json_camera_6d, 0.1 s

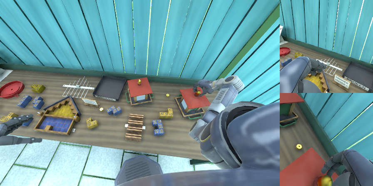R 409 -3 781, 0 59 81, -41 -74 54, 31, tips 15 24 125, 23 70 125, 6 70 125, -10 40 66, -22 39 59. L -428 142 446, 45 1 89, 63 70 -33, 96, tips 15 12 123, 21 -106 124, 4 -106 125, -13 -107 122, -28 -104 102. Base. Head -18 54. Camera 1652, 0 -58 -81
{"right": {"position": [0.409, -0.003, 0.781], "rotation": [-0.913, 0.333, -0.237, -0.409, -0.739, 0.536], "gripper": 0.031, "thumb": [0.015, 0.024, 0.125], "index": [0.023, 0.070, 0.125], "middle": [0.006, 0.070, 0.125], "ring": [-0.010, 0.040, 0.066], "little": [-0.022, 0.039, 0.059]}, "left": {"position": [-0.428, 0.142, 0.446], "rotation": [0.631, -0.710, -0.313, 0.629, 0.704, -0.329], "gripper": 0.096, "thumb": [0.015, 0.012, 0.123], "index": [0.021, -0.106, 0.124], "middle": [0.004, -0.106, 0.125], "ring": [-0.013, -0.107, 0.122], "little": [-0.028, -0.104, 0.102]}, "base": [0.000, 0.000, 0.000], "head": [-0.306, 0.950]}

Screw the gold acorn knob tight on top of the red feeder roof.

{"right": {"position": [0.410, -0.003, 0.781], "rotation": [-0.628, 0.632, -0.454, -0.778, -0.510, 0.367], "gripper": 0.031, "thumb": [0.015, 0.024, 0.125], "index": [0.023, 0.070, 0.125], "middle": [0.006, 0.070, 0.125], "ring": [-0.010, 0.040, 0.065], "little": [-0.021, 0.039, 0.059]}, "left": {"position": [-0.428, 0.142, 0.446], "rotation": [0.630, -0.711, -0.313, 0.630, 0.704, -0.329], "gripper": 0.096, "thumb": [0.015, 0.012, 0.123], "index": [0.021, -0.106, 0.124], "middle": [0.004, -0.106, 0.125], "ring": [-0.013, -0.107, 0.122], "little": [-0.028, -0.104, 0.102]}, "base": [0.000, 0.000, 0.000], "head": [-0.305, 0.950]}
